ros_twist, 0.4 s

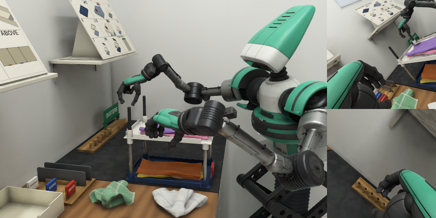R 612 -323 229, 19 -8 -98, 91 -37 21, 32, tips 15 23 124, 24 70 126, 6 70 126, -10 40 66, -21 39 59. L 612 247 248, 19 -50 -84, -31 78 -54, 31, tips 15 -24 124, 21 -69 126, 4 -70 125, -13 -71 122, -28 -73 109. Base. Camera 851 1074 556, -27 -93 -25, -96 28 0

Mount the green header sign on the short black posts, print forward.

right_twist: {linear: {x: 0.003, y: -0.141, z: -0.078}, angular: {x: 0.02, y: 0.03, z: -0.10}}
right_gripper: {position: 0.031}
right_thumb: {thumb_x: 0.000, thumb_y: 0.000, thumb_z: 0.000}
right_index: {index_x: 0.000, index_y: 0.000, index_z: 0.000}
right_middle: {middle_x: 0.000, middle_y: 0.000, middle_z: 0.000}
right_ring: {ring_x: 0.000, ring_y: 0.000, ring_z: 0.000}
right_little: {little_x: 0.000, little_y: 0.000, little_z: 0.000}
left_twist: {linear: {x: 0.000, y: 0.000, z: 0.000}, angular: {x: 0.00, y: 0.00, z: 0.00}}
left_gripper: {position: 0.031}
left_thumb: {thumb_x: 0.000, thumb_y: 0.000, thumb_z: 0.000}
left_index: {index_x: 0.000, index_y: 0.000, index_z: 0.000}
left_middle: {middle_x: 0.000, middle_y: 0.000, middle_z: 0.000}
left_ring: {ring_x: 0.000, ring_y: 0.000, ring_z: 0.000}
left_little: {little_x: 0.000, little_y: 0.000, little_z: 0.000}
cmd_vel: {linear: {x: 0.000, y: 0.000}, angular: {z: 0.000}}
